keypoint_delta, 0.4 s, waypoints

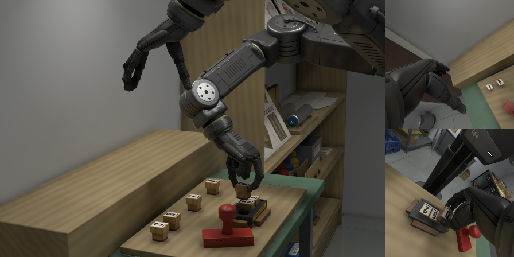R 97 409 1154, 0 100 0, 86 0 -51, 24, tips 13 19 104, 20 56 105, 5 56 105, -8 34 48, -18 33 44. L -61 167 998, 0 100 0, 97 0 -25, 81, tips 13 10 103, 18 -89 104, 3 -90 105, -11 -90 102, -24 -88 86. Base. Camera 506, -1 24 97, 100 3 0

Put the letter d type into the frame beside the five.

R496520483510500491488501511t502518495i499492498m500491497r499501499l500502498 L500500500 B500500500
